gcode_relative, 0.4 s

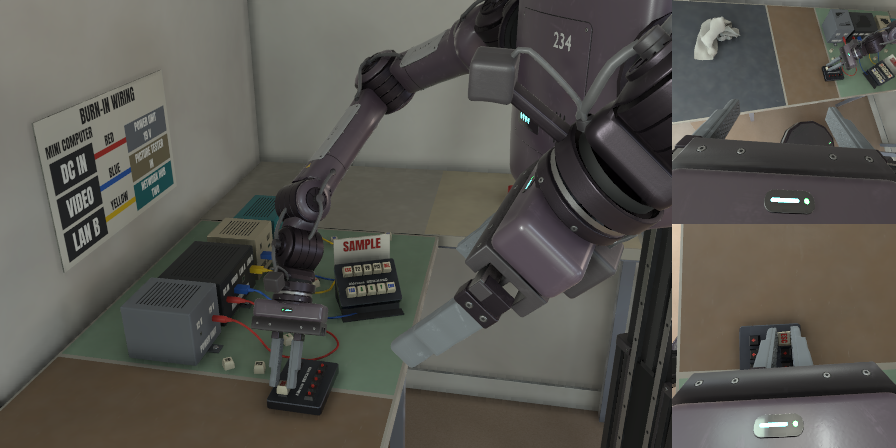R 452 -156 42, 22 52 -82, 92 -39 0, 17. L 363 328 450, 44 -52 -73, -63 -76 16, 110. Base. Camera 506 729 687, -15 -90 -40, -98 18 -3

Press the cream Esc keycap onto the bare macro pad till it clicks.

T1 G91 G1 X0.0 Y0.0 Z0.0 A0.0 B0.0 C0.0 S28.6
